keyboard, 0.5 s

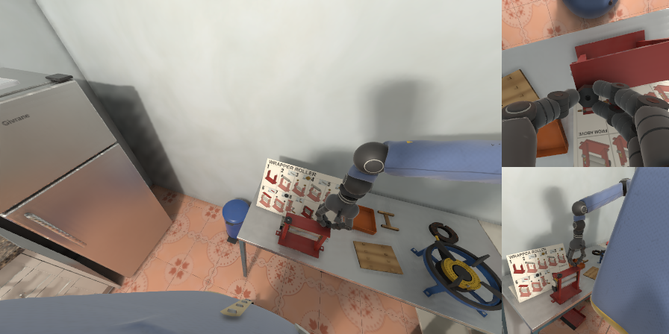R 330 664 339, 0 100 0, -80 0 60, 17, tips 0 -19 175, 15 19 177, -15 20 178. Camera 878, 0 70 72, 100 0 0

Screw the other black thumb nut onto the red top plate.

> a3 s1 e51 x14 thumb 0 -25 13 index 0 19 8 middle 0 20 9
